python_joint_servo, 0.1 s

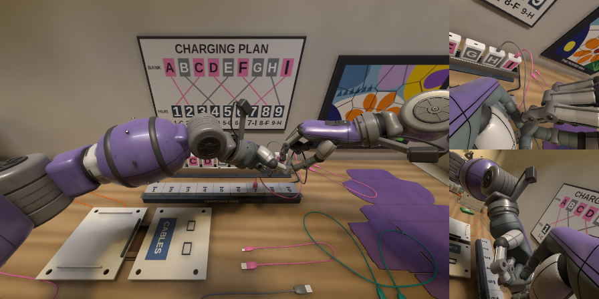R joints 136 72 -99 111 131 -39 -37, 505 -158 211, 14 39 -91, 46 79 41, 11, tips 15 28 125, 15 65 125, 6 44 74, -10 40 66. L joints 112 26 -78 104 79 -46 107, 495 -155 189, -34 -87 -36, -86 13 50, 4, tips 18 -33 107, 18 -59 107, 7 -45 63, -10 -43 56. Torso joints 341. Base. Head 0 33. Camera 200 0 441, 84 0 -54, 0 -100 0
right.servo_j([2.381, 1.262, -1.728, 1.944, 2.287, -0.686, -0.651])
right.gripper.move(0.011)
right.move_thumb(0.015, 0.028, 0.125)
right.move_index(0.015, 0.065, 0.125)
right.move_middle(0.006, 0.044, 0.074)
right.move_ring(-0.010, 0.040, 0.066)
left.servo_j([1.950, 0.454, -1.355, 1.810, 1.371, -0.800, 1.873])
left.gripper.move(0.004)
left.move_thumb(0.018, -0.033, 0.107)
left.move_index(0.018, -0.059, 0.107)
left.move_middle(0.007, -0.045, 0.063)
left.move_ring(-0.010, -0.043, 0.056)
torso.move(0.341)
base.move(0.000, 0.000, 0.000)
head.move(-0.001, 0.571)

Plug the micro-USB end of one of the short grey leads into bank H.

right.servo_j([2.380, 1.262, -1.729, 1.944, 2.286, -0.685, -0.651])
right.move_ring(-0.010, 0.040, 0.067)
left.servo_j([1.951, 0.453, -1.354, 1.809, 1.372, -0.800, 1.872])
left.gripper.move(0.000)
left.move_thumb(0.019, -0.039, 0.104)
left.move_index(0.020, -0.051, 0.103)
